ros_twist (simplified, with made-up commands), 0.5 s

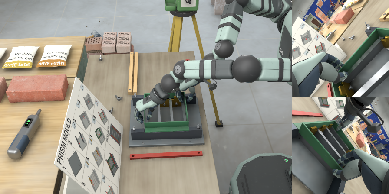R 527 74 73, 1 -4 -100, 100 0 1, 13, tips 13 26 104, 18 52 105, 3 52 105, -10 52 102. L 690 174 72, 1 -2 -100, -100 0 -1, 12, tips 13 -27 105, 18 -52 105, 3 -51 105, -11 -52 102. Base. Camera 630 1284 1065, 4 -78 -63, -100 -1 -5

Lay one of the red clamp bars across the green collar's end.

right_twist: {linear: {x: -0.001, y: 0.000, z: 0.053}, angular: {x: 0.00, y: 0.00, z: 0.00}}
right_gripper: {position: 0.017}
right_thumb: {thumb_x: 0.000, thumb_y: -0.003, thumb_z: 0.001}
right_index: {index_x: 0.000, index_y: 0.005, index_z: -0.001}
right_middle: {middle_x: 0.000, middle_y: 0.005, middle_z: 0.002}
right_ring: {ring_x: 0.000, ring_y: 0.004, ring_z: 0.000}
left_twist: {linear: {x: 0.000, y: 0.000, z: 0.055}, angular: {x: 0.00, y: 0.00, z: 0.00}}
left_gripper: {position: 0.017}
left_thumb: {thumb_x: 0.000, thumb_y: 0.006, thumb_z: 0.000}
left_index: {index_x: 0.000, index_y: -0.003, index_z: 0.000}
left_middle: {middle_x: -0.001, middle_y: -0.006, middle_z: 0.000}
left_ring: {ring_x: 0.000, ring_y: -0.005, ring_z: 0.000}
cmd_vel: {linear: {x: 0.000, y: 0.000}, angular: {z: 0.000}}
